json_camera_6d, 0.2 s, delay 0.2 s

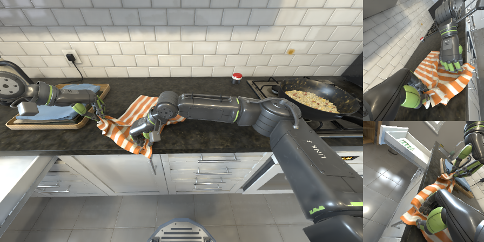R -148 90 516, -2 70 72, -99 -9 6, 16, tips 15 27 125, 21 57 126, 4 58 125, -12 62 121, -28 57 109. L -306 -17 483, 13 61 78, -72 60 -35, 0, tips 15 -37 125, 22 -51 126, 2 -51 126, -12 -47 122, -28 -50 110. Base. Head 0 45. Camera 1355, 0 -71 -71
{"right": {"position": [-0.148, 0.090, 0.516], "rotation": [-0.102, 0.711, -0.696, -0.995, -0.087, 0.057], "gripper": 0.016, "thumb": [0.015, 0.027, 0.125], "index": [0.021, 0.057, 0.126], "middle": [0.004, 0.058, 0.125], "ring": [-0.012, 0.062, 0.121], "little": [-0.028, 0.057, 0.109]}, "left": {"position": [-0.306, -0.017, 0.483], "rotation": [0.679, 0.520, -0.518, -0.723, 0.596, -0.350], "gripper": 0.000, "thumb": [0.015, -0.037, 0.125], "index": [0.022, -0.051, 0.126], "middle": [0.002, -0.051, 0.126], "ring": [-0.012, -0.047, 0.122], "little": [-0.028, -0.050, 0.110]}, "base": [0.000, 0.000, 0.000], "head": [-0.001, 0.785]}

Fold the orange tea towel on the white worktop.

{"right": {"position": [-0.148, 0.092, 0.518], "rotation": [-0.102, 0.709, -0.697, -0.995, -0.088, 0.056], "gripper": 0.000, "thumb": [0.015, 0.039, 0.125], "index": [0.021, 0.047, 0.125], "middle": [0.004, 0.050, 0.126], "ring": [-0.012, 0.055, 0.121], "little": [-0.027, 0.049, 0.109]}, "left": {"position": [-0.306, -0.017, 0.484], "rotation": [0.679, 0.520, -0.519, -0.723, 0.596, -0.350], "gripper": 0.000, "thumb": [0.019, -0.075, 0.106], "index": [0.018, -0.029, 0.115], "middle": [0.005, -0.040, 0.120], "ring": [-0.012, -0.047, 0.122], "little": [-0.028, -0.049, 0.110]}, "base": [0.000, 0.000, 0.000], "head": [0.000, 0.785]}
